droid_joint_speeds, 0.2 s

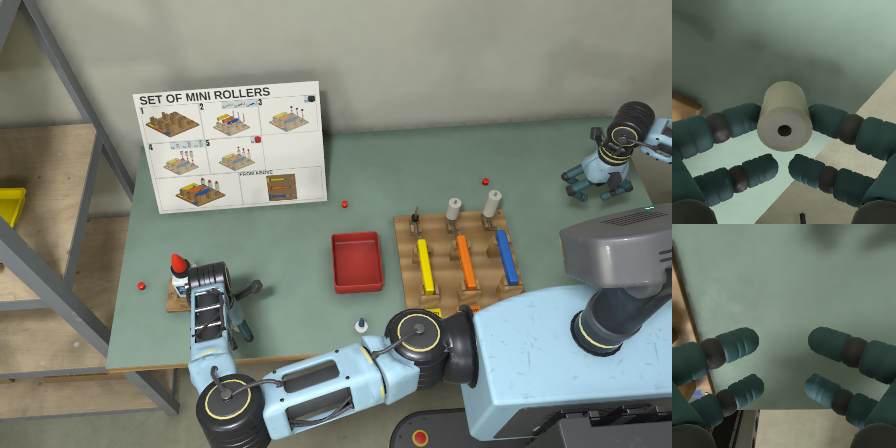R joints 94 54 -93 105 -87 90 -39, 468 -220 988, 0 0 -100, 0 -100 0, 28, tips 19 -22 109, 19 22 109, -19 22 109, -19 -22 109. L joints 82 113 -104 103 88 -69 20, 263 576 869, 0 0 -100, -87 -50 0, 22, tips 19 19 108, 19 -19 109, -19 -11 105, -19 11 105. Torso joints 709. Base. Camera -212 357 1992, 54 -2 -84, -6 -100 -2

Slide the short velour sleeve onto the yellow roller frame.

[0.00, -0.01, 0.00, -0.01, 0.00, 0.00, 0.00, 0.75, 0.000, 0.000, 0.000, 0.000, 0.000, 0.000, 0.000, 0.000, 0.000, 0.000, 0.000, 0.000, -0.02, -0.25, 0.25, 0.54, -0.12, -0.24, 0.81, 0.93, 0.000, 0.000, 0.000, 0.000, 0.000, 0.000, 0.000, 0.000, 0.000, 0.000, 0.000, 0.000, 0.000, 0.000, 0.000, 0.00]
